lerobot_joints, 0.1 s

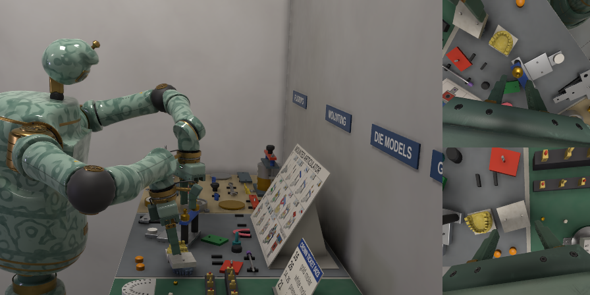R joints 91 59 -89 131 -138 100 34, 418 -220 932, 20 3 -98, 15 -99 0, 73. L joints 116 2 -107 87 -98 90 -98, 455 -46 988, 0 0 -100, -49 87 0, 38. Torso joints 296. Base. Camera 441 -1476 1426, 7 98 -19, 100 -7 3
{"right_j1.pos": 91.1, "right_j2.pos": 58.5, "right_j3.pos": -89.3, "right_j4.pos": 130.9, "right_j5.pos": -138.0, "right_j6.pos": 99.7, "right_j7.pos": 33.9, "right_grip.pos": 67, "left_j1.pos": 116.4, "left_j2.pos": 2.4, "left_j3.pos": -107.0, "left_j4.pos": 87.1, "left_j5.pos": -97.6, "left_j6.pos": 89.5, "left_j7.pos": -97.6, "left_grip.pos": 35, "t1.pos": 295.6, "forward.pos": 0.0, "left.pos": 0.0, "turn_left.pos": 0.0}

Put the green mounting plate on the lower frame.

{"right_j1.pos": 91.1, "right_j2.pos": 58.5, "right_j3.pos": -89.3, "right_j4.pos": 130.9, "right_j5.pos": -138.0, "right_j6.pos": 99.7, "right_j7.pos": 33.9, "right_grip.pos": 67, "left_j1.pos": 115.8, "left_j2.pos": 2.9, "left_j3.pos": -107.4, "left_j4.pos": 82.9, "left_j5.pos": -97.5, "left_j6.pos": 91.0, "left_j7.pos": -83.3, "left_grip.pos": 39, "t1.pos": 295.5, "forward.pos": -0.1, "left.pos": 0.0, "turn_left.pos": 0.0}
